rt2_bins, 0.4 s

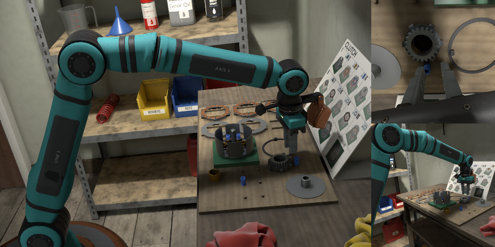R 841 -109 70, -1 1 -100, 3 100 1, 26. Camera 401 -1146 793, 12 87 -48, 97 -20 -13

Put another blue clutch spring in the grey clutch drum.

0 133 123 127 129 129 123 194
